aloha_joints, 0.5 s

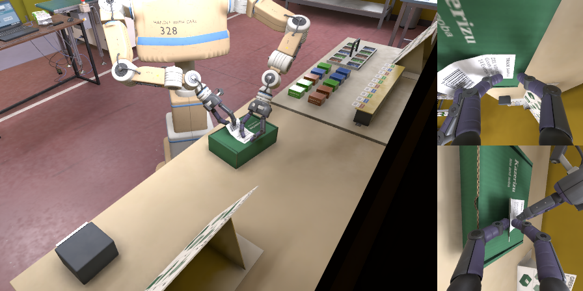R joints 47 0 -71 80 -27 -43 72, 441 136 113, 47 60 -65, 54 38 75, 1, tips 0 -8 145, 0 10 146. L joints 75 40 -96 85 -37 -5 -14, 514 185 95, 38 -45 -81, 79 61 3, 24, tips 0 21 145, 0 -20 146. Torso joints 608. Base. Camera 1412 -113 831, -75 15 -64, 20 98 -1
[1.305, 0.693, -1.673, 1.476, -0.650, -0.085, -0.245, 0.19, 0.000, 0.021, 0.145, 0.000, -0.020, 0.146, 0.826, 0.002, -1.243, 1.390, -0.478, -0.746, 1.249, 0.01, 0.000, -0.008, 0.145, 0.000, 0.010, 0.146, 0.608, 0.000, 0.000, 0.000]

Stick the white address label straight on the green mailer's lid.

[1.312, 0.673, -1.726, 1.452, -0.623, -0.070, -0.244, 0.23, 0.000, 0.024, 0.147, 0.000, -0.021, 0.148, 0.903, -0.149, -1.018, 1.187, -0.950, -0.805, 1.451, 0.14, 0.000, -0.019, 0.146, 0.000, 0.015, 0.146, 0.607, 0.000, 0.000, 0.000]
